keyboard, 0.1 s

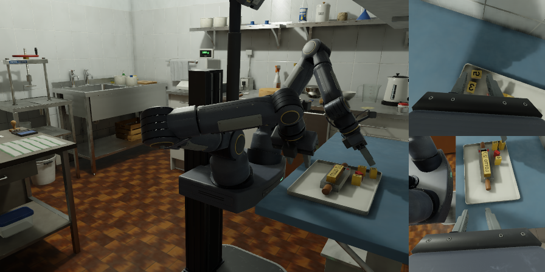R 273 307 815, 35 80 49, 81 0 -59, 39. L 608 385 1037, 55 81 -20, -35 1 -94, 44. Base. Camera 456, 0 27 96, 100 0 0

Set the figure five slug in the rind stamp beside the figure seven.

L> d4 f5 s1
